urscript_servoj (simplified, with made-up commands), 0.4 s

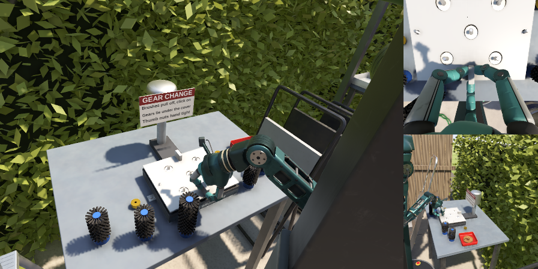R joints -85 -15 134 9 -67 148, 121 320 72, 22 27 -94, 38 -91 -17, 18, tips 0 -12 151, 12 7 152, -23 14 150. Torso joints 702. Base. Camera -390 206 624, 79 22 -57, 33 -94 10
servoj([-1.4844, -0.2543, 2.3396, 0.1569, -1.1771, 2.5758])
rq_move(223)
set_thumb([0.000, -0.012, 0.151])
set_index([0.012, 0.007, 0.152])
set_middle([-0.023, 0.014, 0.150])
set_torso([0.702])
set_base([0.000, 0.000, 0.0000])

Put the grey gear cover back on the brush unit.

servoj([-1.4911, -0.2737, 2.3122, 0.1520, -1.1221, 2.5693])
rq_move(217)
set_thumb([0.002, 0.018, 0.129])
set_index([-0.023, -0.019, 0.114])
set_middle([0.009, -0.004, 0.131])
set_base([0.000, 0.000, 0.0004])
